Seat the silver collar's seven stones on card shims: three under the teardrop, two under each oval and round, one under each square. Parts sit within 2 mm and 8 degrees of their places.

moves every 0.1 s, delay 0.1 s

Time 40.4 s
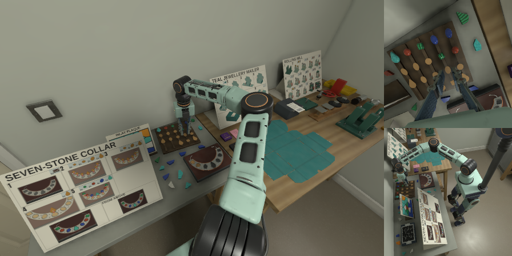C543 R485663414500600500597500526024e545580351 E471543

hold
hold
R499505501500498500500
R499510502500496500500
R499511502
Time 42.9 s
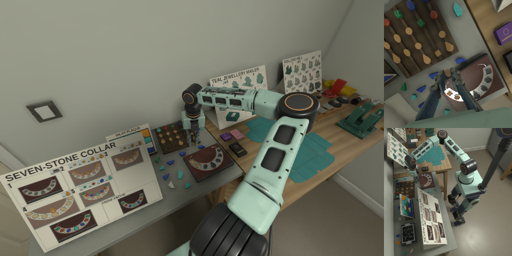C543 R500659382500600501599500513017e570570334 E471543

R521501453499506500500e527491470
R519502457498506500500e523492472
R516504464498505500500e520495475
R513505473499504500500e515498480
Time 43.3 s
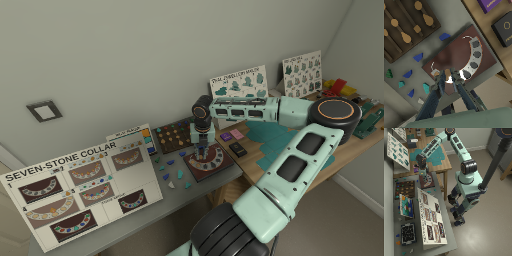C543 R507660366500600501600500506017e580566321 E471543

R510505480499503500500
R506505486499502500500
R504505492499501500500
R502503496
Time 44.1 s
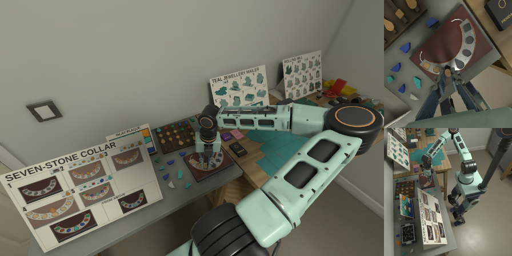C543 R510662359500600500600500502017e584566317 E471543

R501501503
R501502506500501500500
R501503505
R500503502
R500503500
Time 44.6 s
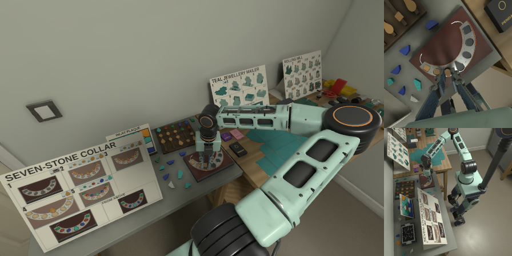C543 R511663361500600500600500502017e583567318 E471543

R500502500500500500505
hold
hold
hold
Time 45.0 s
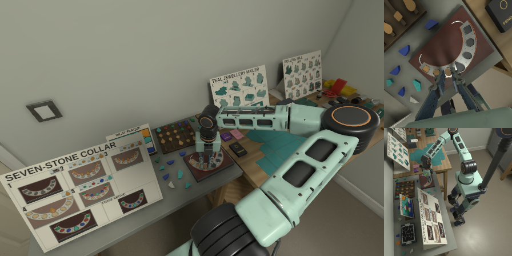C543 R511664361500600500600500502022e583567318 E471543

hold
R500496500
R500492501
R499491506500498500500e499499501
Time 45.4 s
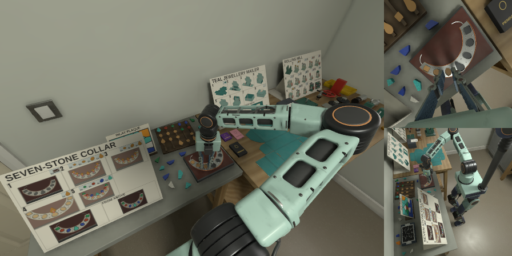C543 R511662361500600500600500502022e583566317 E471543

R497492513500495500507e495501507
R494493524500491500500e491503514
R492494533500488500500e487506520
R489497541500486500500e482509526
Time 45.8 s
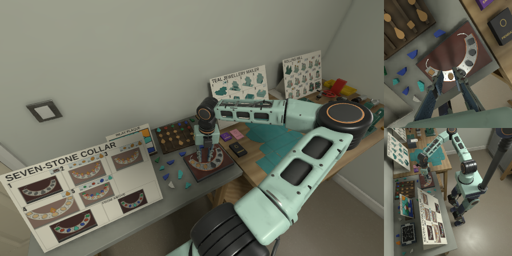C543 R508659373500600500599500517029e580568323 E471543

R488499546500484500500e479511528
R488500549501483500500e477513528
R489500549501483500500e475512527
R490502543501485500500e476511524
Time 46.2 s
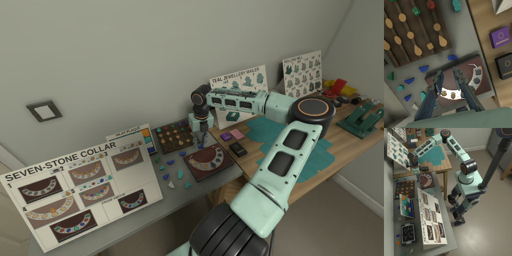C543 R503659392499600499592501538029e569573335 E471543

R491504537501487499500e478510520
R493506529502489500500e483510515
R495507521502492500500e489510510
R497507514501495500500e492507507
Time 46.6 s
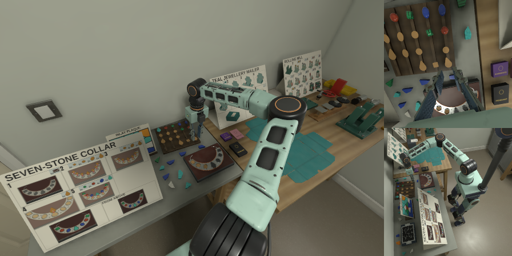C543 R500661405500600499585501553029e561578343 E471543

R498506508
R499505504501499500500
hold
R500501500
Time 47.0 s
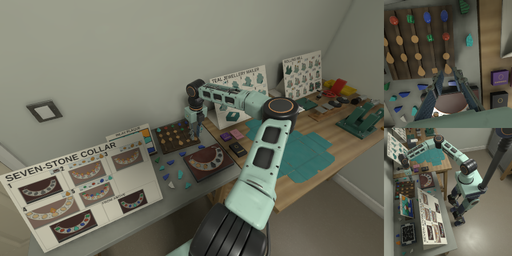C543 R499664407500600500583500555029e560579344 E471543

hold
hold
hold
R500505500
R500510500
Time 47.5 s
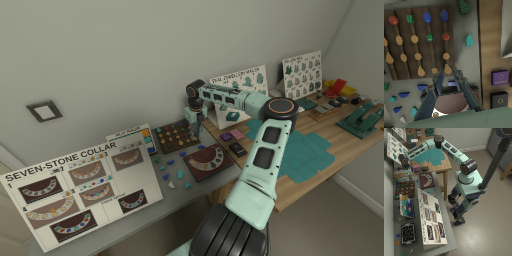C543 R500664407500600500583500555029e560580344 E471543

R500510500
R500507500
R500504500
hold
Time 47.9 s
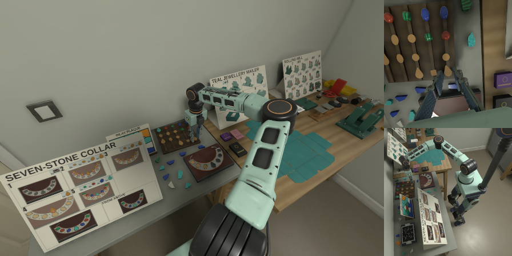C543 R499668407500600500583500555029e560581344 E471543

hold
R500500500500500500492
hold
hold
R500499500500501500497
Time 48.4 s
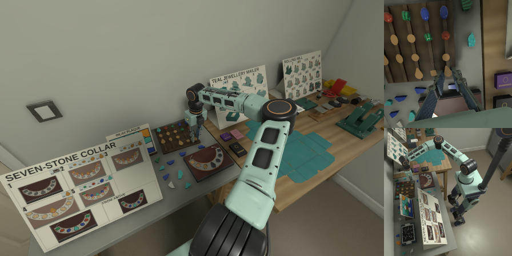C543 R499668407500600500583500555022e560581344 E471543

hold
hold
R500500500500499500496
R500495500500499500509
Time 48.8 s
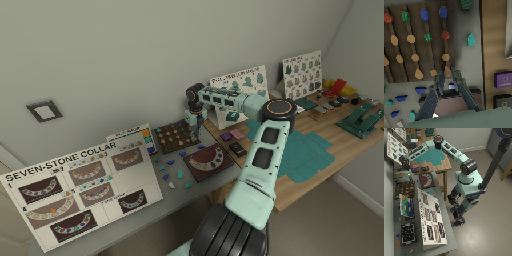C543 R499668407500600500583500555021e560581344 E471543

R501489498e502496498
R503486493500501500500e506494495
R506485487e511491491
R511486477500501500500e518488485
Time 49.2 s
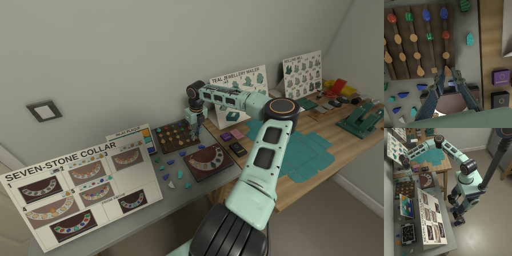C543 R500663405500600500584500555022e562578342 E471543

R516489467500502500500e524487479
R519494460499502500500e528490474
R521498455499503500500e529491470
R522501452499503500500e529492467
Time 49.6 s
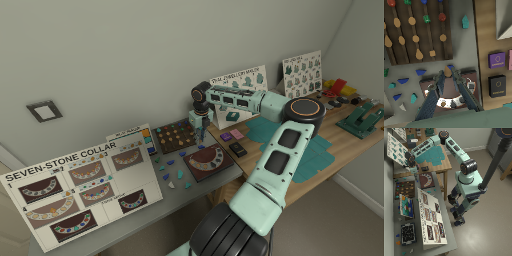C543 R509659387500600501586499551022e575572330 E471543

R521501453498502500500e527492466
R520502457498502500500e523494468
R517504464499502500500e518496472
R513505473499502500500e513499479
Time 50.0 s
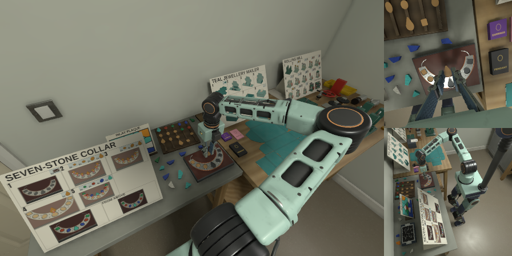C543 R517659369500600501587500549022e586569315 E471543

R509505479e509501485
R506505486499501500500
R504505492
R502503497
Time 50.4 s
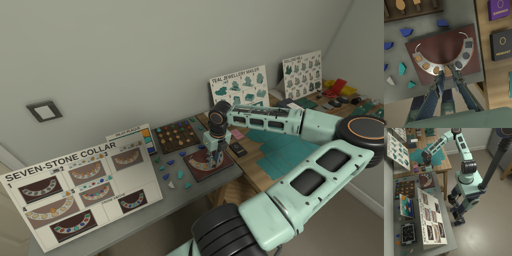C543 R520661362500600500588500547022e589570310 E471543

R500502499
R500501500
hold
hold
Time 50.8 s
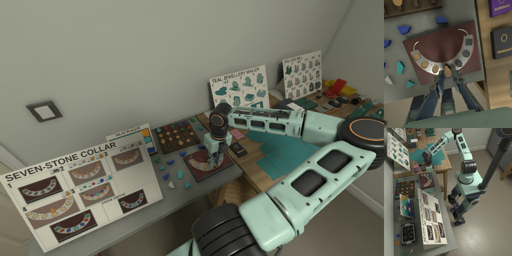C543 R520662362500600500588500547022e589570310 E471543

R500502501
R500504501500499500500
R500504501
R500503500500500500510
R500501500500500500505
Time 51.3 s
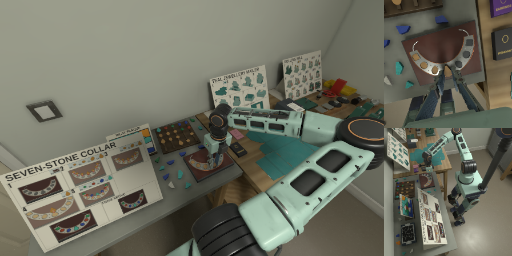C543 R521664362500600500588500548023e589570310 E471543

hold
hold
hold
R500496500
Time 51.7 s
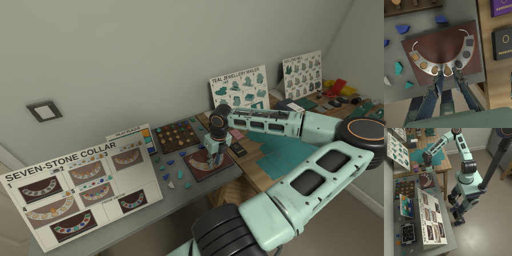C543 R521664362500600500588500548027e589570310 E471543

R499492500
R495491504
R489492509e493500512
R480493516e486501523
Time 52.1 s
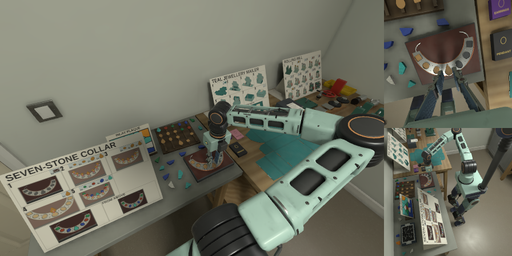C543 R517660365500600500588500548027e587569313 E471543

R473495522e479501531
R466498528500501500500e474502536
R462499531e469505539
R461500531e467505537
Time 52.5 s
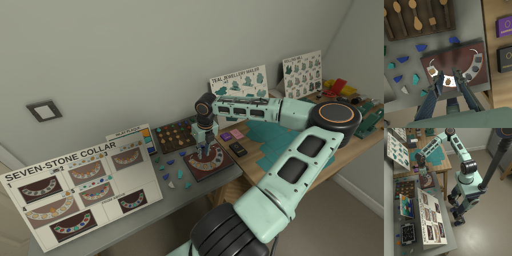C543 R502659377500600499588500547027e576570328 E471543

R460500532e465506535
R459500533e464507532
R460500532e462507529
R461500532501501500500e461507526
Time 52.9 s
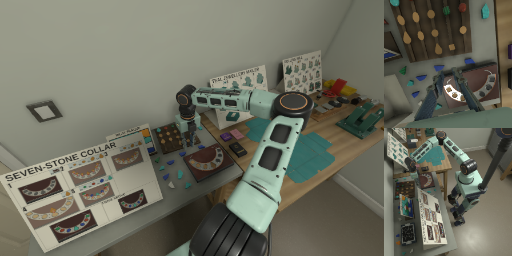C543 R486659389500600499588500547027e559573343 E471543

R462500531e461507523
R465502529e462508520
R471504524e469507514
R477506519e476508510
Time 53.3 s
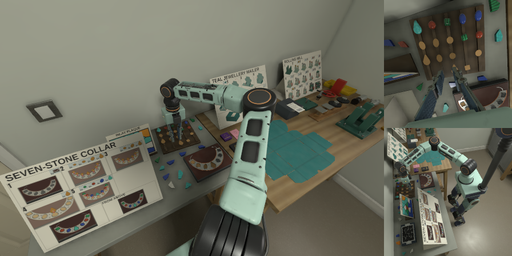C543 R470660403501600499589500546027e542577352 E471543

R483507514e482507507
R489507510e489506504
R494506506
R498505503
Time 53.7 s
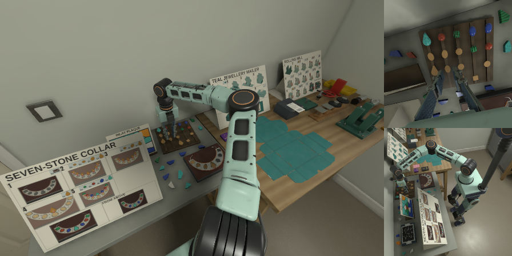C543 R465663407501600500589500546027e535580355 E471543

hold
R500501500
hold
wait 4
R501500499
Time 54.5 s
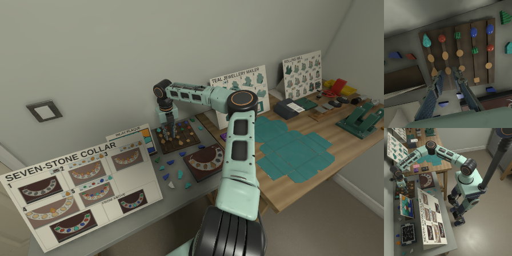C543 R465664407500600500589500547027e535580355 E471543

hold
hold
hold
R500505500500503501500
R500510500500504501500
